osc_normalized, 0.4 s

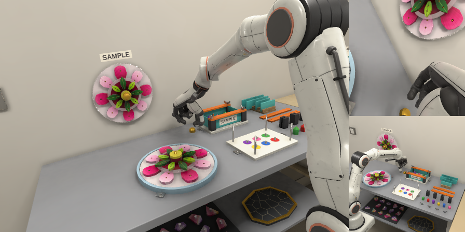R 734 -42 51, 10 -19 -98, 87 50 -1, 21, tips 24 36 154, 24 97 156, 9 62 105, -14 57 93, -30 55 84. Base. Camera -64 338 426, 88 -34 -34, -39 -91 -11

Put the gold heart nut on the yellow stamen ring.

[0.194, -0.150, -0.123, 0.028, 0.017, 0.003, 0.69, 0.000, 0.000, 0.000, 0.000, 0.000, 0.000, 0.000, 0.000, 0.000, 0.000, 0.000, 0.000, 0.000, 0.000, 0.000, 0.000, 0.000, 0.000]
